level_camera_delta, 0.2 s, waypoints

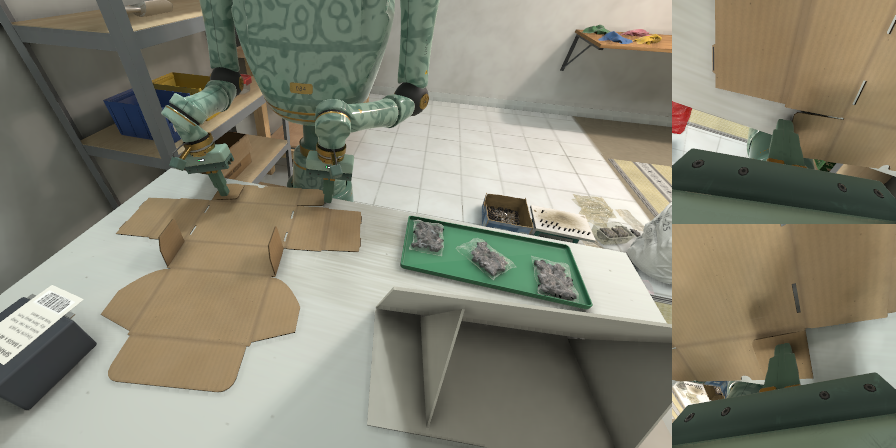R -296 478 671, 20 98 -2, -98 20 8, 0. L -14 479 648, -5 100 1, -99 -5 9, 0. Base. Camera 1297, 1 66 75, 100 -1 0

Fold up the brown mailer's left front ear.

R499504500500500500500 L490475500503499528500 B499500500
